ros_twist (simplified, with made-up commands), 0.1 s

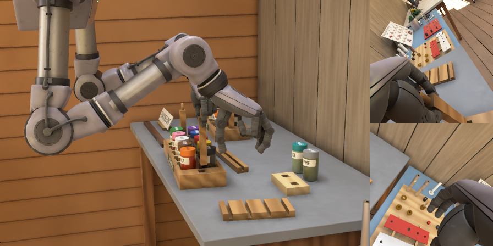R 384 -300 269, 0 1 -100, 100 0 0, 63, tips 14 8 124, 24 85 125, 5 85 126, -11 40 66, -27 38 59. L 364 189 205, 1 -3 -100, -34 94 -3, 5, tips 14 -32 124, 22 -60 125, 5 -45 63, -12 -43 56, -28 -40 51. Base. Camera 174 -1361 588, 8 97 -24, 100 -9 -3

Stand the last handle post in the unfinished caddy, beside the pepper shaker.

right_twist: {linear: {x: 0.000, y: 0.000, z: 0.000}, angular: {x: 0.00, y: 0.00, z: 0.00}}
right_gripper: {position: 0.063}
right_thumb: {thumb_x: 0.000, thumb_y: 0.000, thumb_z: 0.000}
right_index: {index_x: 0.000, index_y: 0.000, index_z: 0.000}
right_middle: {middle_x: 0.000, middle_y: 0.000, middle_z: 0.000}
right_ring: {ring_x: 0.000, ring_y: 0.000, ring_z: 0.000}
right_little: {little_x: 0.000, little_y: 0.000, little_z: 0.000}
left_twist: {linear: {x: -0.010, y: 0.004, z: -0.025}, angular: {x: 0.00, y: 0.00, z: 0.00}}
left_gripper: {position: 0.000}
left_thumb: {thumb_x: 0.000, thumb_y: 0.000, thumb_z: 0.000}
left_index: {index_x: 0.000, index_y: 0.000, index_z: 0.000}
left_middle: {middle_x: 0.000, middle_y: 0.000, middle_z: 0.000}
left_ring: {ring_x: 0.000, ring_y: 0.000, ring_z: 0.000}
left_little: {little_x: 0.000, little_y: 0.000, little_z: 0.000}
cmd_vel: {linear: {x: 0.000, y: 0.000}, angular: {z: 0.00}}
